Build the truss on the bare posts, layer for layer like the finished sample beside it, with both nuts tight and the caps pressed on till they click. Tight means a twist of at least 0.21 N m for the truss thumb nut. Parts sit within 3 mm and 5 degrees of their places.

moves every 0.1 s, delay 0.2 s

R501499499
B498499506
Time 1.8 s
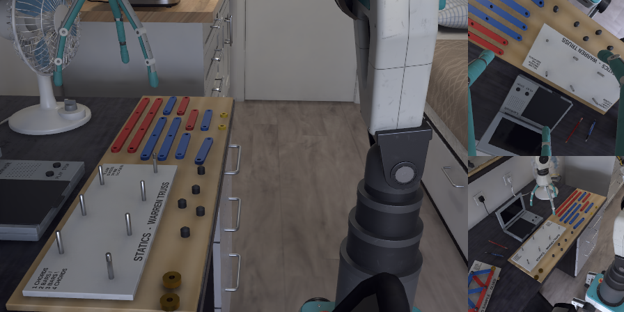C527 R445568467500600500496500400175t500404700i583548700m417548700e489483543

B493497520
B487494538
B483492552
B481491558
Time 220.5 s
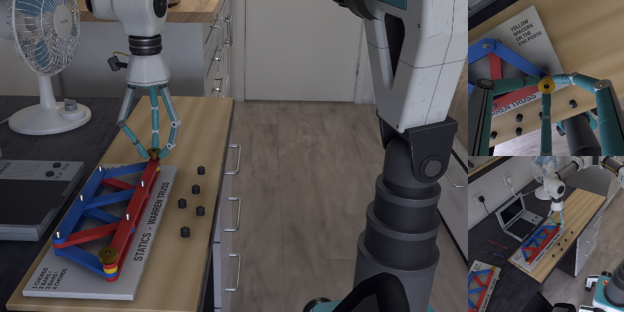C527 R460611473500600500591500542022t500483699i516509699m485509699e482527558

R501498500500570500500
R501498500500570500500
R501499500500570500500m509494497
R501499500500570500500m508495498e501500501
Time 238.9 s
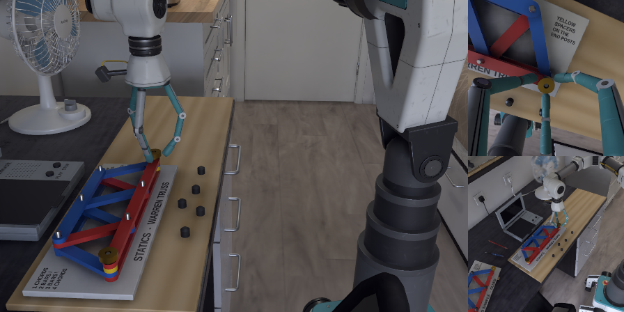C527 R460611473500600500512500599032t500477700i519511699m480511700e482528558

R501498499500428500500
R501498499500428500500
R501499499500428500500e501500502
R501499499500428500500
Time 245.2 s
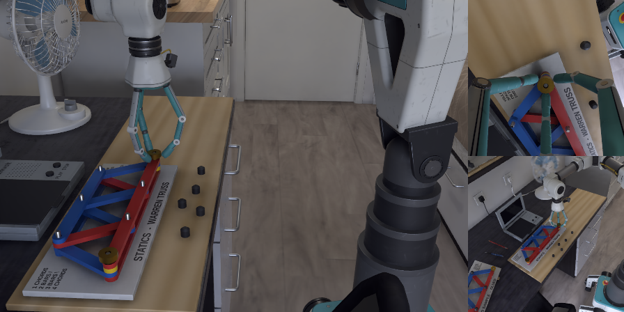C527 R460612473500600500563500422029t500479699i518510699m482511699e482528558

R501499499500432500500t500499500e501500501
R501499499500432500500
R501499499500432500500
R502499500500432501500
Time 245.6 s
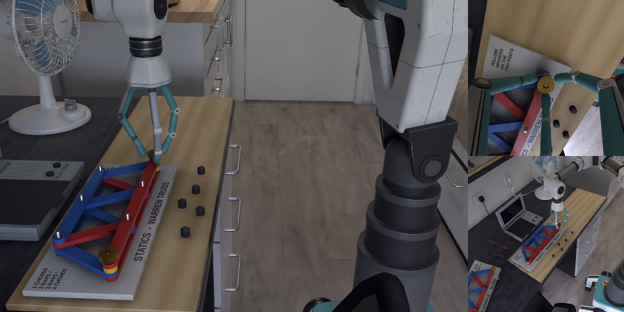C527 R460612473500600500600500490032t500478699i519511699m481511699e482528558

R501499500500432501500e501499501
R501498500500432501500
R501498499500432500500
R501499499501432500500
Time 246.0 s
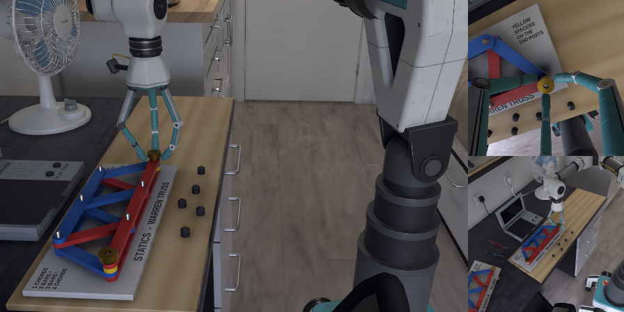C527 R460612473500600500577500564032t500477699i519511699m481511699e482528558

R501499499500432500500e501500501
R501499499500432500500
R501499499500432500500
R502499500500432500500
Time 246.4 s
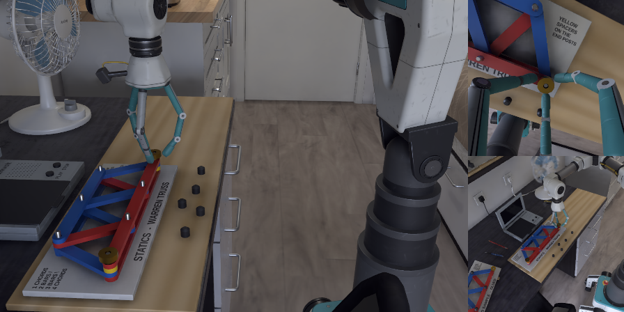C527 R460612473500600500508500600032t500477699i519511699m481511699e482528558

R501499499500432501500e501500502
R501498499500433501500
R501498499500433500500
R501499500500432500500
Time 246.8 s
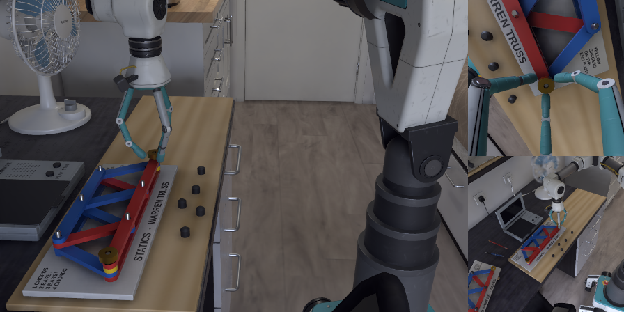C527 R460612473500600500435500576032t500477699i519511699m481511699e482528558

R501499500500432500500e502501503
R501499499500432500500
R501499499500432500500
R501499499501436500500
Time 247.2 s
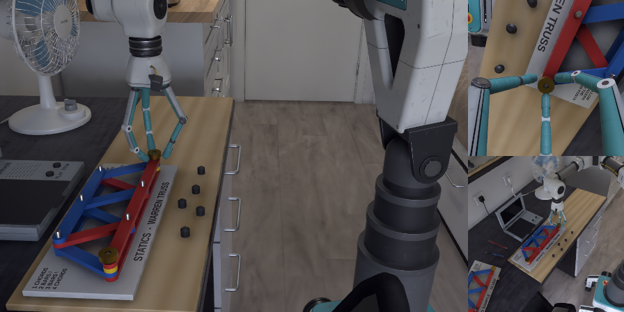C527 R460612473500600500400500507032t500477699i519511699m481511699e482528558

R501499499500454500500e501499501
R501498499500475501500
hold
hold
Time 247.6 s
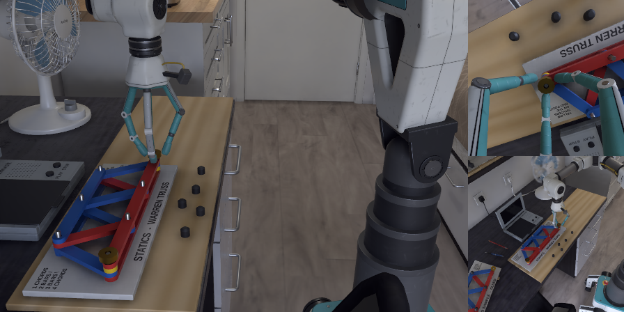C527 R460612473500600500420500439032t500477699i519511699m481511699e482528558

hold
hold
R501499499500502500500t500504500i497498500m504498500
R501499499500504500500
R501499499500508500500t500504500i497498500m504498500
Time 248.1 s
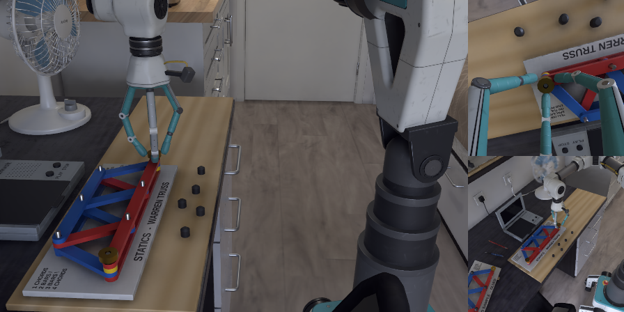C527 R460612473500600500426500433032t500477699i519511699m481511699e482527558

R501499499500515500500t500504500i497498500m504498500
R501499500500532500500t500499500i496498500m500499500
R501499500500551500500t500503499i495498499m505497498
R501499500500564500500t500509497i488495496m512492495e501501501
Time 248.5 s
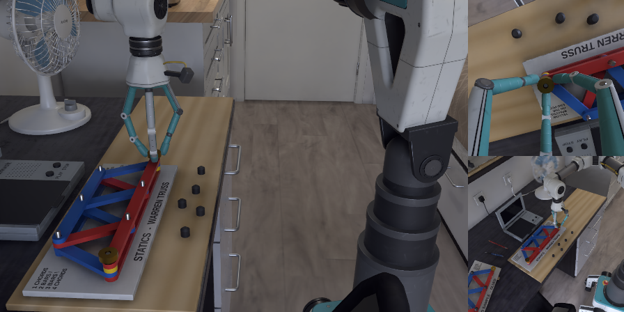C527 R460612473500600500420500440025t500481700i517509699m484509700e482528558

R501499500500570500500t500515495i482491492m518488492
R502499499500571500500t500512496i484492494m514488494
R502499499500572500500e501500502
R502499499500572500500
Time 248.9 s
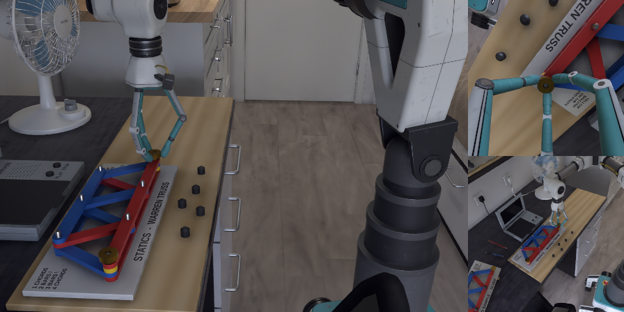C527 R460612473500600500400500501021t500483699i515508699m487510699e482528558

R501498499500572500500i484491494m514488494
R501498499500572500500t500512496e501500502
R501499499500572500500m515487494
R501499499500572500500t500513496i483491494
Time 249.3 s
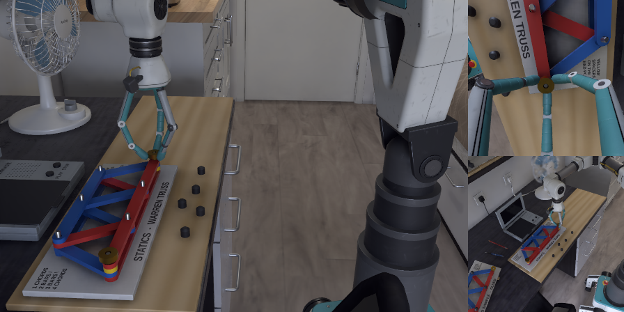C527 R460612473500600500433500575021t500483699i515508699m487510699e482528558

R501499499500572500500e501500502
R501498499500572500500m515486493
R501498499500572500500
R501499499500572500500
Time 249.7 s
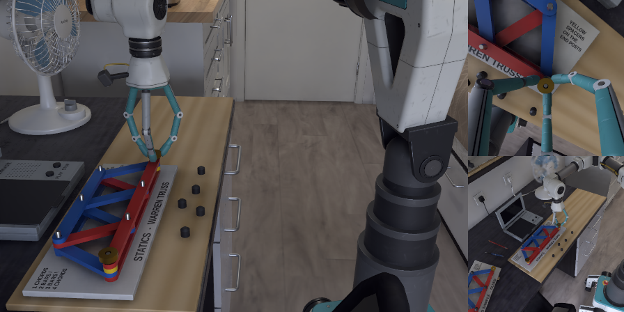C527 R460612473500600500511500599021t500483699i515508699m487510699e482528558

R501499499500572500500e501500501
R501499499500572500500
R501498499500572500500
R501499499500572500500i482492493m514485493
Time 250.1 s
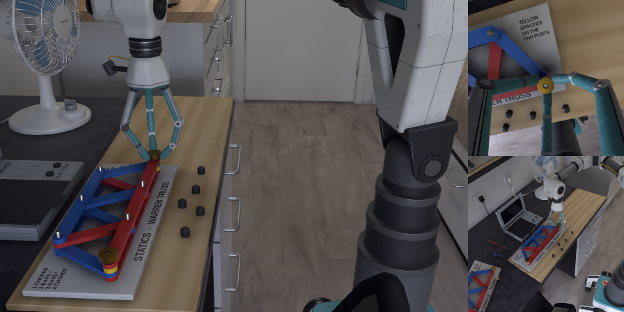C527 R460612473500600500581500559021t500483699i515507699m487510699e482528558

R501499499500572500500e501500501
R501499500501572500500i481493493m513483493
R501498500501568500500
R501499500500549500500
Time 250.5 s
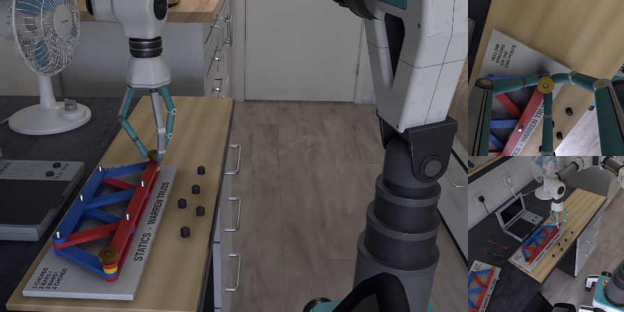C527 R460612473500600500598500479021t500483699i516506699m488511699e482528558

R501499500500527500500i480495493m511481493
hold
Ri478497493m509479494
hold
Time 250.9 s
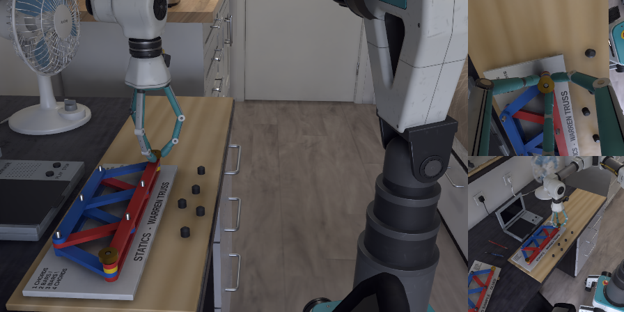C527 R460612473500600500568500427021t500482699i517505699m489512698e482528558

Rm509478494
R501498500500513500500
R501498500500534500500t501514495i478498493m509477493e501499502
R501499500500542500500
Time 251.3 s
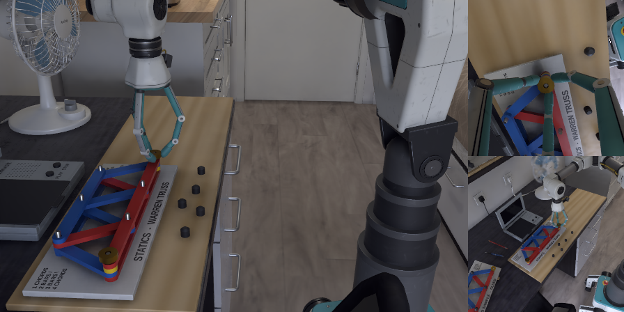C527 R460612473500600500566500425021t500482699i516506699m489512699e482528558

R502499500500531500500
Rt501513496i477499493m514486493
R501498499500505500500
Ri478502493m517485492
